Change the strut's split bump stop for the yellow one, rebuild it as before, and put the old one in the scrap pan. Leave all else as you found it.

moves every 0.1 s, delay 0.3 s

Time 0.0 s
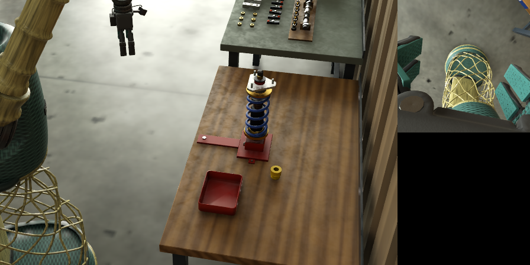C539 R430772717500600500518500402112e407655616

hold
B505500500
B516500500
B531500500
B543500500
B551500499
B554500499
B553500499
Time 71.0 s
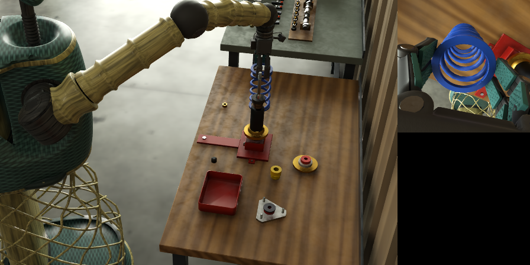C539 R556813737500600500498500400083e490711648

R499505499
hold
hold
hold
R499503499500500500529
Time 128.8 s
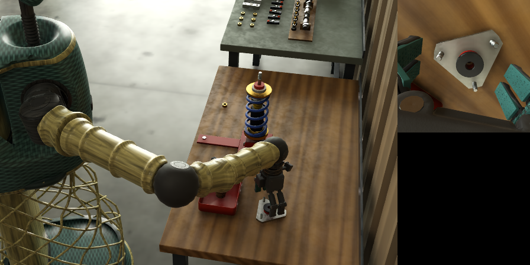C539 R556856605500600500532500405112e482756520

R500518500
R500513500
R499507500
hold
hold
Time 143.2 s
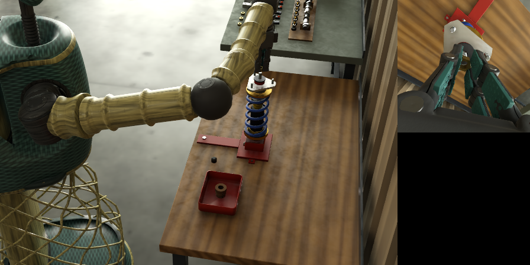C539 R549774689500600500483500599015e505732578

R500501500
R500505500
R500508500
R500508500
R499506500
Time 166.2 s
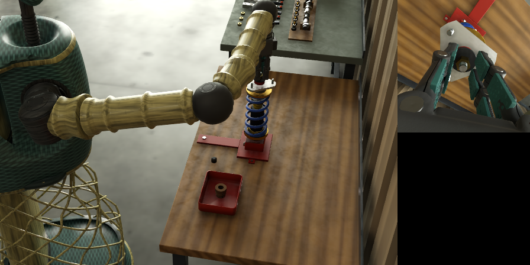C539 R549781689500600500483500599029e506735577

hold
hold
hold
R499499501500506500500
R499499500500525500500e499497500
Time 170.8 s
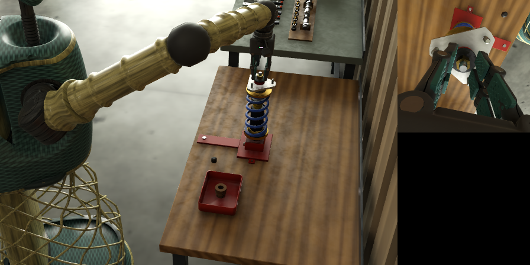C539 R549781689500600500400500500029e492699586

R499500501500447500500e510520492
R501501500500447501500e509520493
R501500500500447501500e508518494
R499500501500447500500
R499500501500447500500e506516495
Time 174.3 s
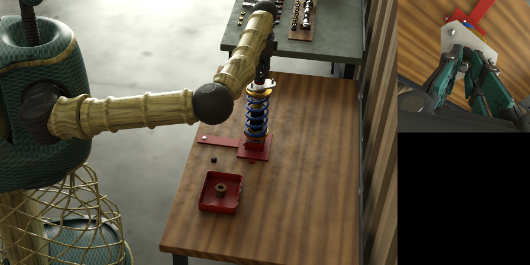C539 R550781689500600500489500599015e506734578

R499500500500550500500e498491501
R499500500500550500500
R499500500500550500500e497489501
R499500500499549500500e497491501
R499500500499550500500
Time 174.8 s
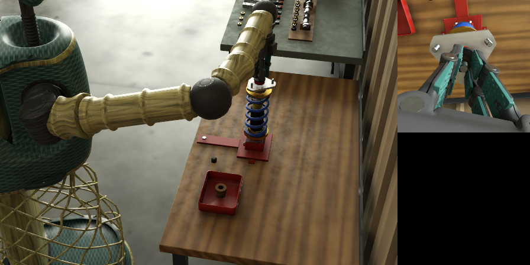C539 R550781689500600500571499570015e504729577

R499500500500550500500e497489502
R499500500500550500500
R499500500500549500500e497489503
R499500500499550500500
R499500500499550500500e496488503
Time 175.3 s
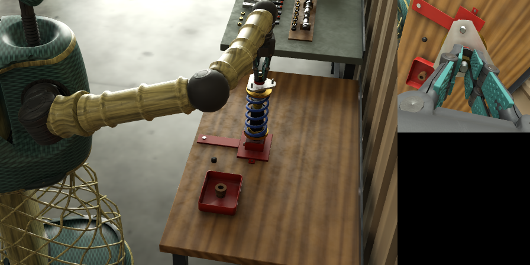C539 R550782689500600500599500484015e502723578

R499500500499550500500
R499500500500549500500e495486504
R499500500500549500500e496488505
R499500500499550500500e495487504
R499500500499550500500
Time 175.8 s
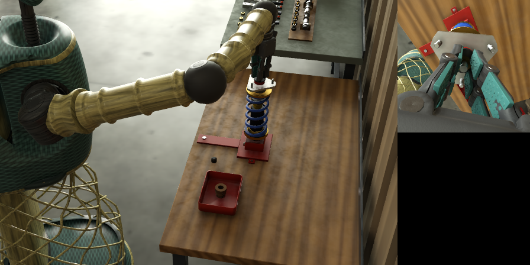C539 R550782689500600500544500410015e500716580

R499500500500550500500e494485506
R499500500500549500500
R499500500499549500500e493484507
R499500500499545500500
R499500500500539500500e494487506
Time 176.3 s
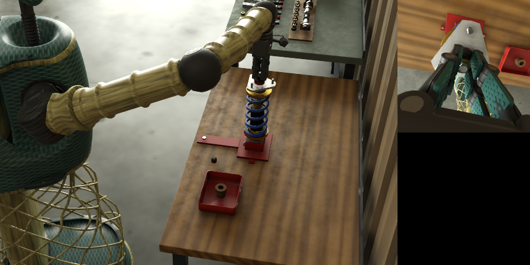C539 R550782689500600500453501412015e496708582

R499500500500532500500
R499500500500525500500e496492505
R499500500499520500500
R499500500499516500500
R499500500500509500500
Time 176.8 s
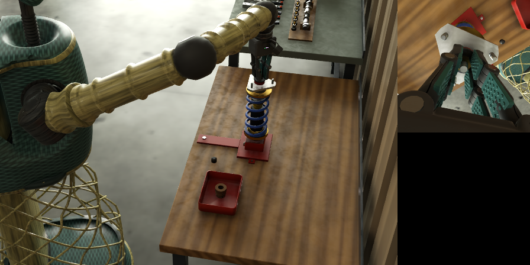C539 R550782689500600501406501466015e493701585

hold
R499500500500502501500
hold
R499500500500501500518
R499500500500500500500
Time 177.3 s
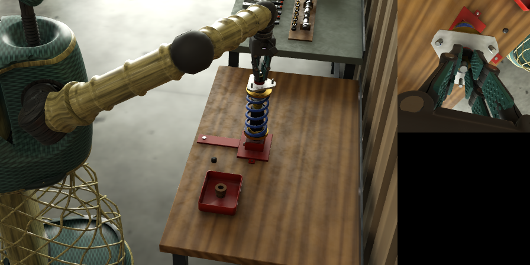C539 R549782689501600500401501484016e492699586

hold
hold
R500498500
R500486500e499498498
R499474500e496493497
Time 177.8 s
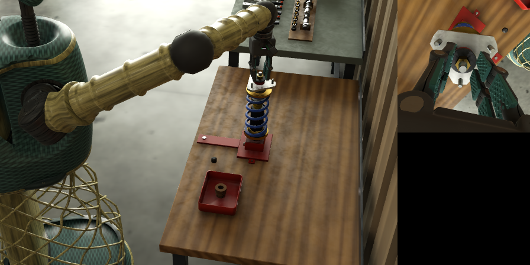C539 R549782689500600500401500485034e492699586

R492472496500498500500e492489493
R483477491500496500500e489488486
R470490484500494500500e488490475
R459505478500493500500e488493467
R455517476500492501500e490498465
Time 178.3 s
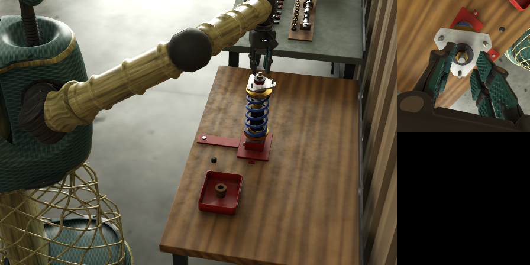C539 R547772688500600500402500483034e489695582

R457524477500492501500e492501468
R463533481500493501500e496506474
R468541484500493501506e501511481
R474547487499492501500e505515486
R480550489500492500500e508518491
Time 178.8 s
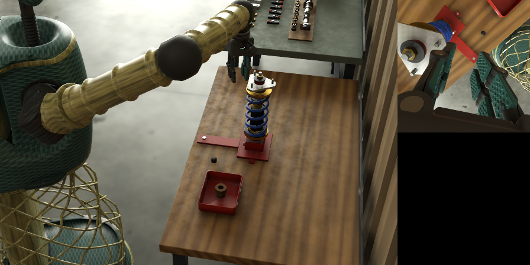C539 R526779676501600500405501469034e484694565

R485552492500492500500e511520496
R487553494500492501500e514522501
R490554496500492501500e515523504
R493554496500493500500e515524506
R494554497500493500500e515525508
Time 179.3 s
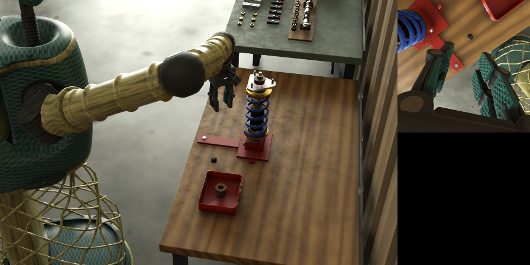C539 R514806670501600500411501455040e489704562

R495554498500492500500e516526510
R496554499500492500500e516528511
R497553499500492500500e515528512
R499545499500494499500e512524510
R500534500501496499500e509519508
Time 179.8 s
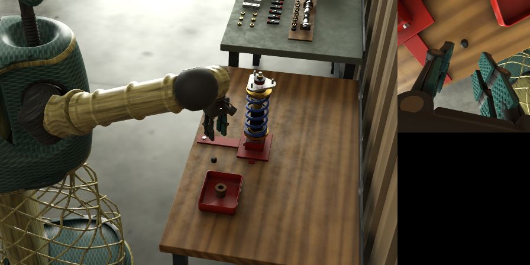C539 R510836668500600500418500443040e498719567

R499519500e505511504
R499506500500499500500
hold
hold
R500508500
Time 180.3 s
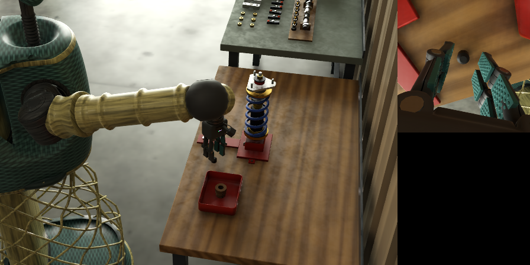C539 R510855668500600500423500436040e502727570

R501516500
R500516501
R500511501e503508502
R500505500
hold
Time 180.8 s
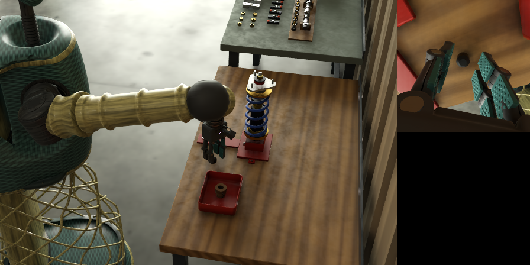C539 R510859668500600500423500436040e503730573

hold
R499500500500500500460
hold
hold
hold
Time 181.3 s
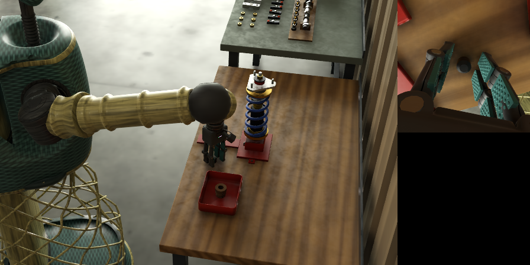C539 R510862668500600500423500436040e504731572

hold
hold
R500493501
R500480501
R500466501e492483490
R501455501500498500500e489478486
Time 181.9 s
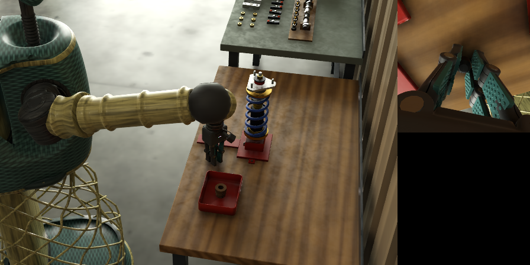C539 R510861668500600500423500436017e503730572

R503449501e487475487
R503448502500498500500e486474488
R504448503500498500500e486475490
R506448504500498500500e487478492
R509449504499498501500e488480493
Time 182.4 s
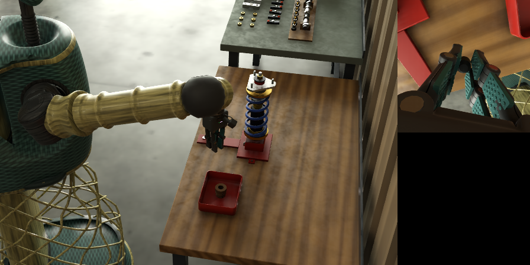C539 R511839668500600501425501434017e497718565

R510449505499497501500e488480495
R512450507e490483498
R514451508500498500500e491484500
R517451509500498500500e492485503
R519453511500498500500e494486506
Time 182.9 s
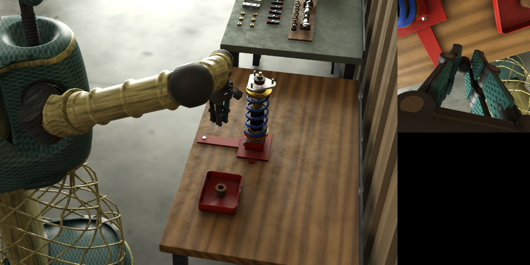C539 R515811670500600500428500431017e490706562

R522455512500498500500e497488510
R525457514500498500500e499490514
R528460515500498499500e501492518
R531462517500498499500e503494522
R533466518500498500500e505496526
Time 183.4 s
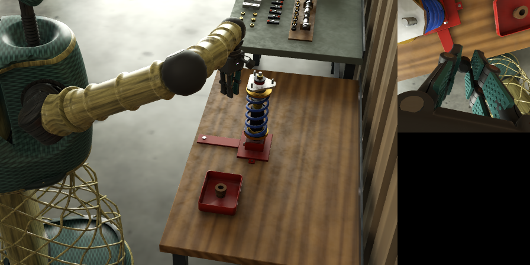C539 R525784676499600500431500428017e487699566

R535472519499498500500e507499529
R533484518500498499500e508503527
R527502515500498499500e509508521
R517517509e509511514
R509526504500499499500e508511506
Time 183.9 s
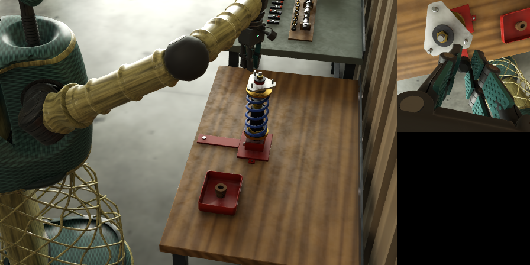C539 R543765685499600500434499425017e490698580

R503522501e505509501
R500511500
hold
hold
R499501501
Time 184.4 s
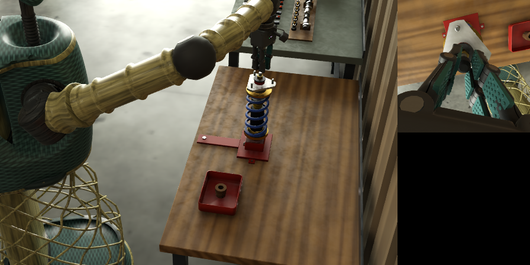C539 R550774689500600500435500424017e494703583

R499504501
R499507501
R500509500
R500506500
hold
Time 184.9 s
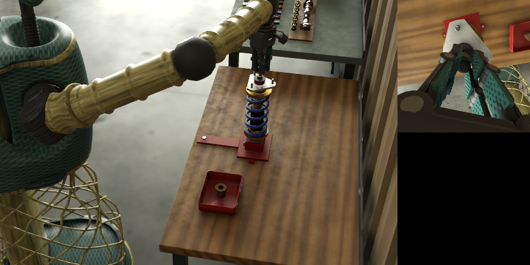C539 R549776689500600500435500424017e494703584

hold
hold
hold
R500505500
R500510500
R500512500
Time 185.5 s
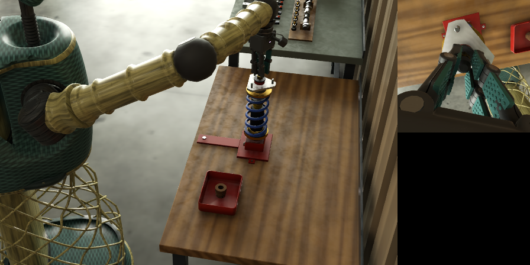C539 R549778689500600500435500424017e494704584

R499516500e505508499
R499517500
R499516500
R499512500
R499507500
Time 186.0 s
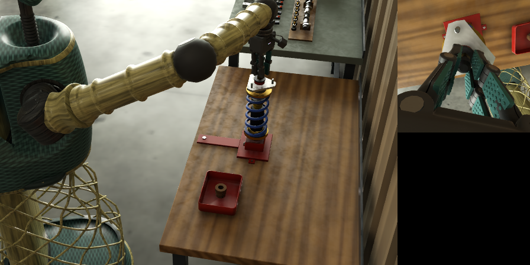C539 R550779689501600501435501424017e495704583

R499503500
R499499500
R499498500
hold
hold
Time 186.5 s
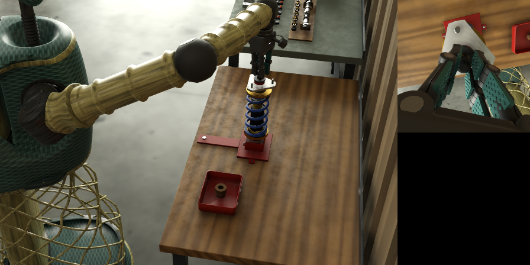C539 R550779689500600501435501424017e494704583

R499498501499499500523
hold
hold
R500500500
R500493500
R500478500e497495499
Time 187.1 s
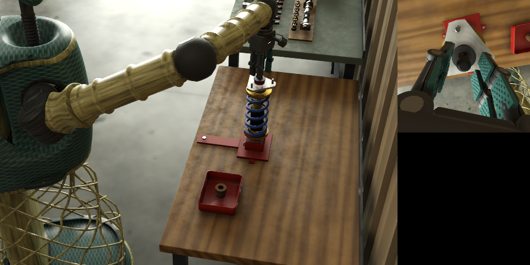C539 R549778689500600500436500423040e494703584

R500464500e494491500
R500458500e492486502
R500458500e492485503
R500463501e493488503
R499475501
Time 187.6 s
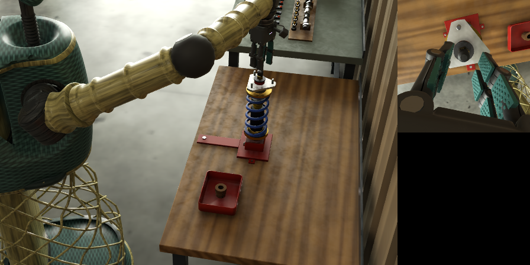C539 R550764689500600500436500423040e492699584

hold
R500499500
hold
hold
hold
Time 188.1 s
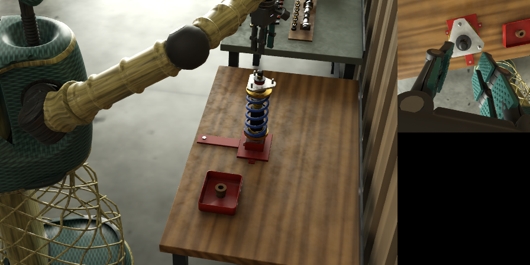C539 R549753689500600500436500423040e490695585

hold
hold
hold
hold
hold
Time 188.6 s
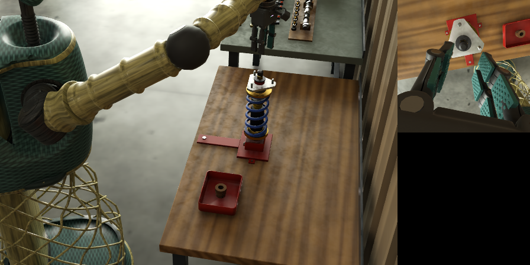C539 R550753689500600500436500423040e490695585

hold
hold
hold
